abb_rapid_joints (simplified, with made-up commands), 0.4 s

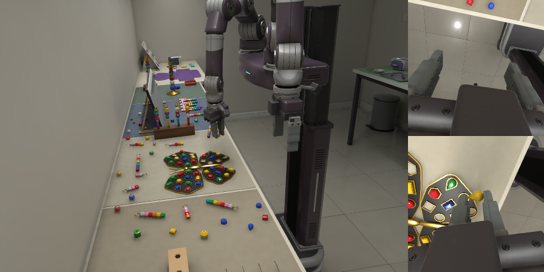R joints -50 50 32 91 -8 16 120, 277 55 92, -6 -13 -99, -89 -45 11, 23. L joints 71 20 29 112 0 19 -71, 163 492 240, 0 0 -100, 0 -100 0, 94. Torso joints 863. Base. Camera 470 1239 599, -10 -91 -40, -99 14 -6
T_ROB_R: MoveAbsJ [-49.6,49.7,31.8,90.6,-7.6,15.8,120.0], v10, fine, tool0;
T_ROB_R: g_MoveTo 22.7;
T_ROB_L: MoveAbsJ [71.4,20.5,29.0,111.9,0.0,18.6,-71.4], v10, fine, tool0;
T_ROB_L: g_MoveTo 94.0;
Set_torso [863.4];
Set_base [0.0,0.0,0.0];

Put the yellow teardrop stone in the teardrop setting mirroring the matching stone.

T_ROB_R: MoveAbsJ [-64.2,62.8,29.4,71.8,-24.6,28.0,151.0], v300, fine, tool0;
T_ROB_R: g_MoveTo 20.1;
T_ROB_L: MoveAbsJ [71.3,20.3,29.0,112.1,0.1,18.6,-71.4], v10, fine, tool0;
